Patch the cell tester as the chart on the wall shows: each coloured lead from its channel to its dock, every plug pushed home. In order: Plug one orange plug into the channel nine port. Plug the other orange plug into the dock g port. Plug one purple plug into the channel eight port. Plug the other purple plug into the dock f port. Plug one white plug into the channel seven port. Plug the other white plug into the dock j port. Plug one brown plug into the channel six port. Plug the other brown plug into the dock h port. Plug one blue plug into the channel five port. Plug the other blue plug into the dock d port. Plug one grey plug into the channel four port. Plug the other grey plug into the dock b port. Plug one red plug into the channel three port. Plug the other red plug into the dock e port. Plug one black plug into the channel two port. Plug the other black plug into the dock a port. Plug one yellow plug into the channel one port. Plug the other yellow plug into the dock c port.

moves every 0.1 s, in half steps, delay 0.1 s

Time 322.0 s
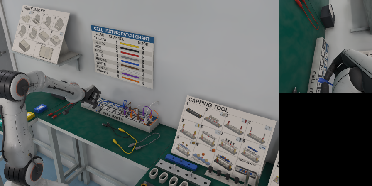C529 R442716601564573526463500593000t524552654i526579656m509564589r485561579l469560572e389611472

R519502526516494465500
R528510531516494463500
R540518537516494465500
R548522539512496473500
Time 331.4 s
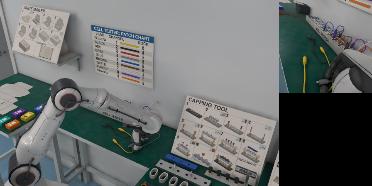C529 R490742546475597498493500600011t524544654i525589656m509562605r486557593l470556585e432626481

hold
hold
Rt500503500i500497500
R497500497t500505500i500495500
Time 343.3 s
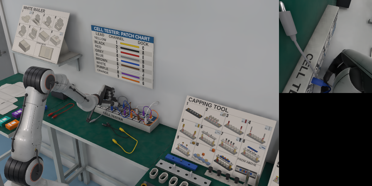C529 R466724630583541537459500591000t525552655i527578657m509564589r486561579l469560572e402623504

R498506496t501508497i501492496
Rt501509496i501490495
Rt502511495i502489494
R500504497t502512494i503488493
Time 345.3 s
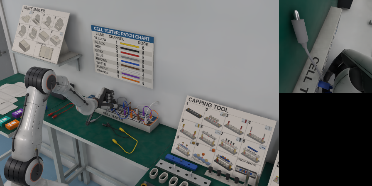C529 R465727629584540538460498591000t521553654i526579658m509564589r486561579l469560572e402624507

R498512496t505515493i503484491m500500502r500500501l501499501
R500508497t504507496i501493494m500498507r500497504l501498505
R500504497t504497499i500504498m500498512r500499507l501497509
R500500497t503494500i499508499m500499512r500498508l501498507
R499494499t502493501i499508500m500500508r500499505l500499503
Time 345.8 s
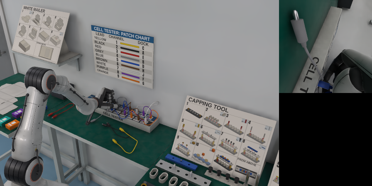C529 R465727629583541538460498591000t523553654i526580656m509562596r486559584l469557577e402624506

R497484497501500501500t501494501i500504500r500500503l500500502
R490466493500502506500m500500503r500500503l500500502
R480450489496502513500i500499500r500500503l501500502
R468450484490502523500t500501500r500500503l501500502
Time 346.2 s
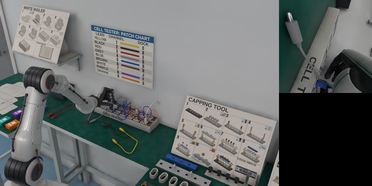C529 R464724629583542537460498592008t525545655i525587656m509562605r486558590l469556582e401622504

R461458480484502532500t499502500r500499502
R461470480483502533500r500499502l500499502
R468482481487502532500t500502500
R477490487491502527500
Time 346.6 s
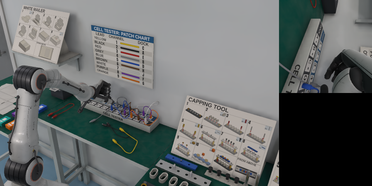C529 R456717625573561531462499592007t524546655i525587656m509562606r486557593l470556584e397617493

R484492491492502523500
R486494492492502520500
R482494487490502523500
R477494481486502530500
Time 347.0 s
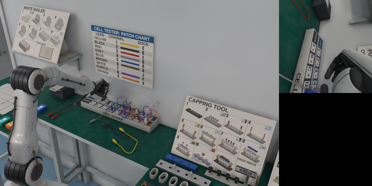C529 R451716622561575525463499593006t524547655i525587656m509562606r486557594l469555585e396616491

R474492478484498537500
R472496474480496545500
R472500471478496550500
R476506467478496553500
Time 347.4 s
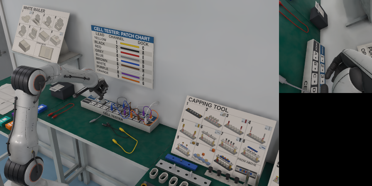C529 R444716617539591515462501593006t524547655i525587656m509562606r486557594l469555585e398616490

R489514468481496553500
R500522467482498552500
R505530472483502542500
R503534476488502527500
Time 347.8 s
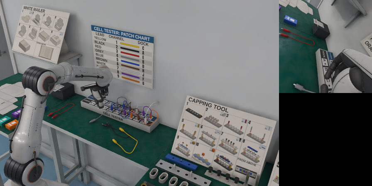C529 R439719609502600501459500591006t524547655i525587656m509562606r486557594l469555585e406620496

R502526483492502514500
hold
hold
hold
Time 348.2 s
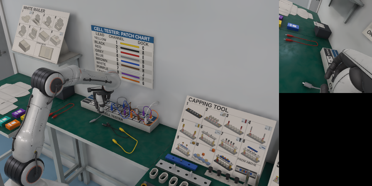C529 R439724606489599495461500592006t524547655i525587656m509562606r486557594l469555585e411622500

hold
hold
R484520491500494500500t500498500i500502500
R471542484500488500500
R470550486500486500500
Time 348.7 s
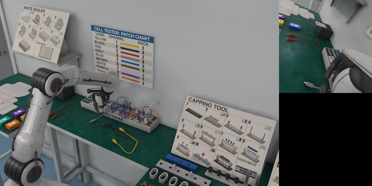C529 R437727605489599494458500591007t524546655i525588656m509562606r486557594l469555585e411623500

R477546490501488501500
R486542492501490501500
R491536495500492500500
R496532496
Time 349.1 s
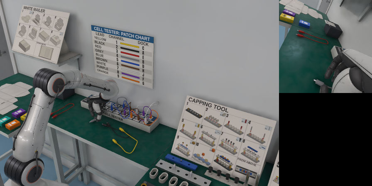C529 R432738603489599494450500587009t524545655i525588656m509562606r486557594l469555585e412624503

R497528497
R500516497
hold
Rl501500500
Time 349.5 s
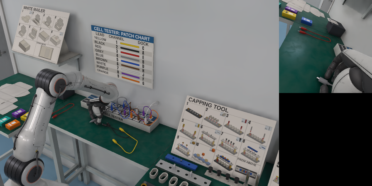C529 R432742603490599494449500586009t524545655i525588656m509562606r486557594l470555585e413626505

hold
Rt500504500i500497500
R500502497499500501500t500505500i500495500
Ri500495500
Rt500503500i500495500
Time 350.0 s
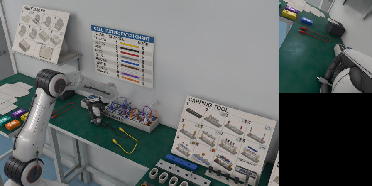C529 R432742603491599495449500586004t524548655i525586657m509562606r486557594l470555585e412626505

Ri501495500
Rt500503500i501495500
Rt500502498i500497498m500500498r500500499l500500499
Rt501506496i501494496m500500495r500500496l500500497
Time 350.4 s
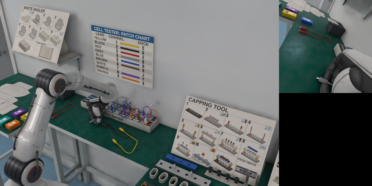C529 R432742603490599495449500586000t524550655i526581657m509562606r486557594l470555585e412626504

R501500499t502510494i502491494l501500496
Rm500500495r500500496l501501496
Rt501510496i501490496m500500495r500500496l501501496
R500500497m500500496r500500496l501501496
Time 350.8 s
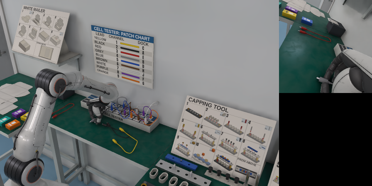C529 R432742603490599494449500586000t525552653i526580656m509562600r486557590l471556581e413626505

Rt501508497i501492496m500500496r500501496l500501497
Rt501506498i501494497m500500496r499501496l500501497
Rm500500496r499501496l500501497
Rt501504499i501496499m500500496r499501496l500501497
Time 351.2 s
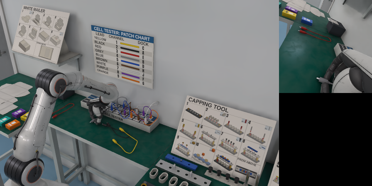C529 R432743603490599494449500586000t524551654i526580656m509562594r486558584l470557576e413626505

Ri501496498m500501497l500501498
R499494499m500502498r500502498l500501498
R499490499m500502498l500501499
R500478497
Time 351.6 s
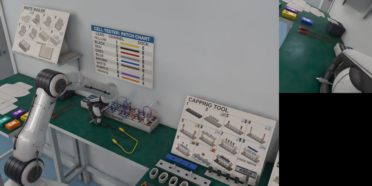C529 R432742603490599494449500586000t524551654i526580656m509563590r486559580l469559573e413626505

R500466497r499502499
R500462500
R500466500
R499478499
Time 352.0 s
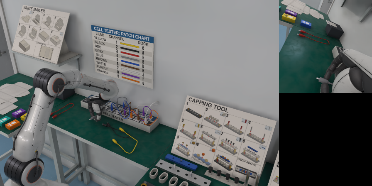C529 R432736603490599494449500586000t524551655i526580656m509564589r485561579l469559572e411624503

hold
hold
hold
R494478500507500490500t501505498
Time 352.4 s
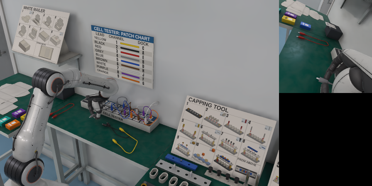C529 R432734603490599494449500586000t524551655i526580656m509564589r485561579l469559572e411624502

R487456502513500480500t501506498
R480444506521502465500t501507497i501494497
R479450511525504452500t501508496i501493496
R478456515529506448500t501509496i501491496
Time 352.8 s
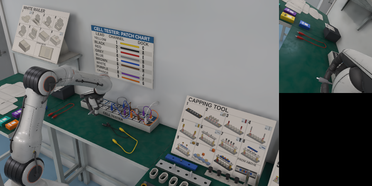C529 R431727604504600503450500586000t525551654i526580656m509564589r485561579l469559572e403618494

R480466519529506451500t502511495i502490495
R484478523527504454500t502512495i502489495
R488482525524502457500t502513494i502488494
R491488522521500462500
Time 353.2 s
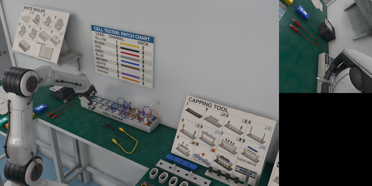C529 R429719610540589522453499588000t524552654i526580656m509564589r485561579l469559572e392613481

R492492517516498465500
R496496513512496470500
R496494516510496477500
R498496517510498477500t502511495i502490495
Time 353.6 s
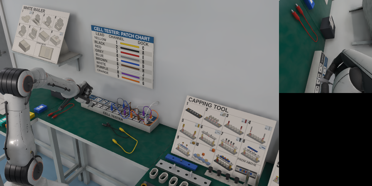C529 R429716615560573532452500588000t524552654i526580656m509564589r485561579l469559572e390612480

R505500524516502471500t502509496i502491496
R513508531518504465500t502508497i502493497
R524516539518506465500t502509496i502491496
R533520544517508470500t502511495i502490495
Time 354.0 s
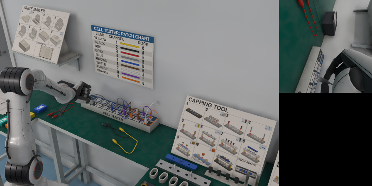C529 R430716621574555538453501588000t525552654i527580656m509564589r485561579l469559572e389613486

R538522544511508480500t502512494i501488494
R535518535504506493500t502513494i501488493
R523510519501502499500t502514494i502487493
hold
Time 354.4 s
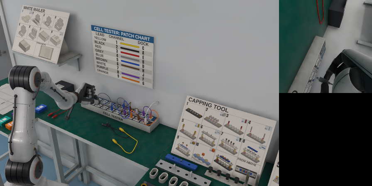C529 R438720630583541537459500591000t525552654i526580656m509564589r485561579l469559572e391619500

hold
Rt502509496i501491496
Rt501506498i500494498r500501499
R501500499
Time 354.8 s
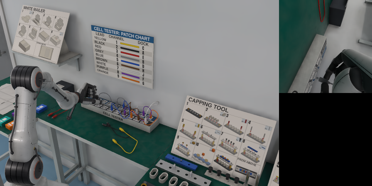C529 R439720631583541538459500591000t525552654i527580656m509564589r485561579l469559572e391619501

R501508501i501494497
R504516504
R503514503
R503506500
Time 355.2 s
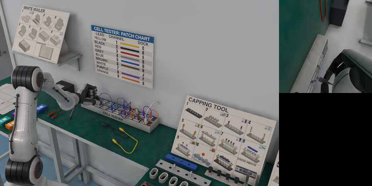C529 R440722632583541538459500591000t525551655i526580657m509564589r486561579l469559572e392620503

R503500500
hold
R503500500
hold
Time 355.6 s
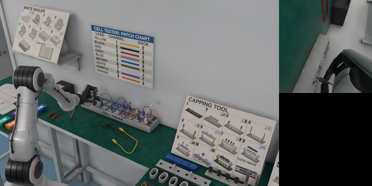C529 R440723632583541538459500591000t525551655i526580657m509564589r486561579l469559572e392621504

R501502499
R500506497
R500508497
R498506496
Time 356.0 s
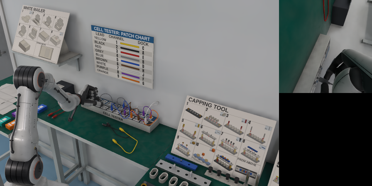C529 R440724632583541538459500591000t525551655i526580657m509564589r486561579l469559572e392621504

Rt502508496i501492496
R501504496t502509496i501491496
Rt503511495i502490495
Rt503512495i502488494
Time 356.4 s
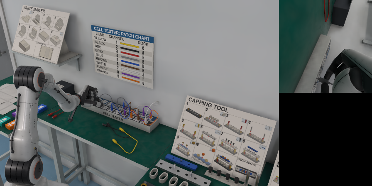C529 R440725632583541538459500591000t524552654i526580657m509564589r486561579l469559572e392621505

Rt503515493i503485492
R497502494504502501500t503516493
R497504492506504503500i503484491
R497506492
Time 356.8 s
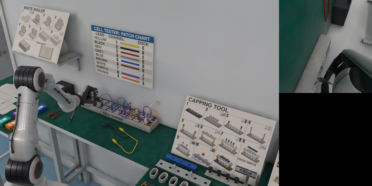C529 R440725632583541538459499591000t524552654i526580657m509564589r486561579l469559572e392621505

R498508493
R498514496500500500500
R500518494
R498522493
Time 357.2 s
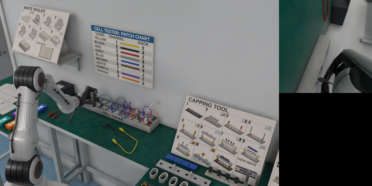C529 R440725631583540538460497592000t524553654i526580657m509564589r486561579l469559572e392622505

R498522493
R498520493
R500522494
hold
